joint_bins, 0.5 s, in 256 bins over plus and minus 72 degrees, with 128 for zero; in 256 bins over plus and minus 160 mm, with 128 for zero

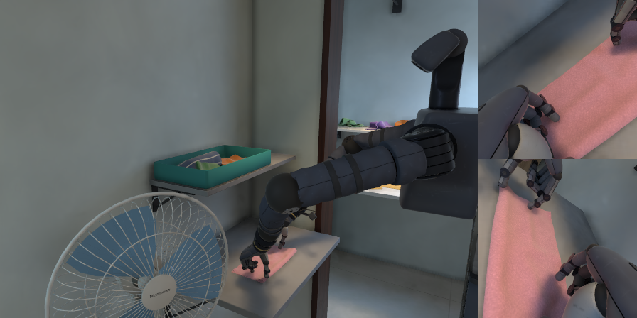R joints 75 24 -126 72 37 1 44, 587 -63 784, 16 11 -98, 50 85 17, 33, tips 15 14 124, 15 80 126, 6 44 74, -10 40 66, -21 39 59. L joints 73 35 -119 86 38 -29 80, 546 134 782, -13 -15 -98, -97 22 10, 33, tips 15 -14 124, 15 -80 125, 7 -44 74, -10 -40 66, -21 -40 59. Torso joints 765. Base. Camera 24 1109 1419, 51 -83 -21, -85 -52 0

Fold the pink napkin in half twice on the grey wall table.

127 127 128 126 128 129 128 90 128 127 129 128 128 128 128 128 128 128 128 128 128 128 128 126 127 128 126 127 129 128 88 128 128 128 128 128 128 128 128 128 128 128 128 128 128 128 128 128 128 128
